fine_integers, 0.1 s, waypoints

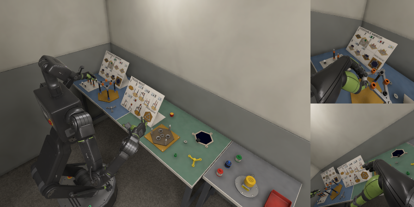R 276 -380 377, 23 92 -31, 97 -25 0, 96, tips 15 -12 123, 21 106 124, 4 106 125, -13 107 122, -28 104 102. L 473 430 222, 67 -39 -63, -51 -86 -1, 9, tips 15 -30 125, 23 -53 126, 6 -57 125, -10 -42 59, -22 -40 54. Base. Camera -196 -995 1141, 57 54 -63, 71 -70 4
27563,-38031,37680,-16461,-12782,-11951,9600,1495,-1208,12305,2111,10567,12423,395,10634,12532,-1254,10671,12162,-2814,10437,10222,47290,43044,22239,25548,-7056,12299,948,1463,-3036,12473,2323,-5282,12559,586,-5685,12538,-968,-4193,5940,-2169,-4014,5383,0,0,0

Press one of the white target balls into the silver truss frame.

27554,-37948,37703,-16463,-12772,-11944,9600,1492,-1200,12307,2112,10562,12425,393,10631,12533,-1256,10666,12164,-2815,10434,10224,48173,40659,23089,25102,-7773,12140,0,1487,-3633,12348,2267,-5048,12483,571,-5339,12400,-1053,-4115,5974,-2122,-4010,5454,24,-14,-1
